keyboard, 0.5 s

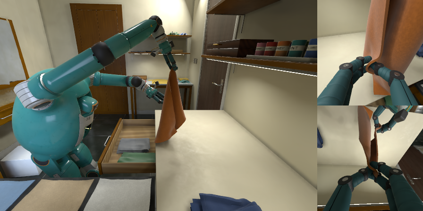R 87 88 805, 45 89 9, -18 -1 98, 0, tips 0 -1 144, 12 7 147, -12 -3 143. L 54 307 850, 82 51 -26, -31 1 -95, 0, tips 0 7 145, 12 -4 147, -12 -4 147. Base. Camera 1347, 0 36 93, 100 -1 0

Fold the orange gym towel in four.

-
